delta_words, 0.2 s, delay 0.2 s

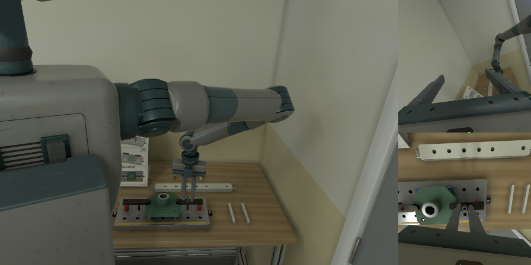R -5 716 958, 0 100 0, 99 0 -10, 23. L -595 190 924, 87 7 50, 44 35 -83, 128. Base. Camera 805, 2 41 91, 100 -6 0

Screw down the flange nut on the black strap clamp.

R right 0 ccw 53 close 3 L right 0 tipaway 0 B500500500
